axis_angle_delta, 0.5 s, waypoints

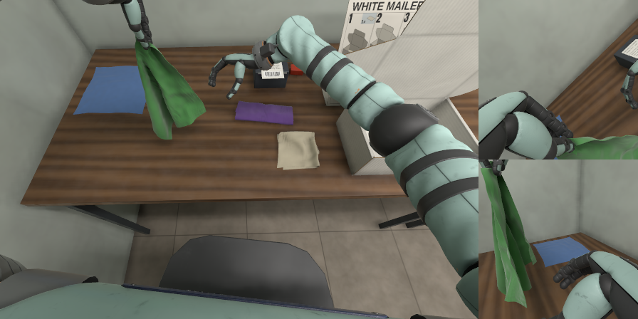R 540 101 181, -56 47 -68, 62 78 3, 52, tips 12 7 104, 17 71 105, 4 72 105. L 492 225 332, 0 0 -100, -98 -20 0, 0, tips 13 -32 104, 18 -41 105, 3 -37 105. Base. Head 6 54. Camera 132 8 565, 47 6 -88, 10 -100 -1

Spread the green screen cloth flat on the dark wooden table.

right position: -1.0 2.3 -0.8; rotation: 0.39 0.75 -0.53 8.7; gripper: 5.2; thumb: 0.0 0.1 0.0; index: 0.0 0.0 0.0; middle: 0.0 0.0 0.0
left position: 0.0 0.0 0.0; thumb: 0.5 -3.5 -2.1; index: -0.4 2.4 -1.5; middle: 0.1 1.1 -0.7
base: 0.0 0.0 0.0
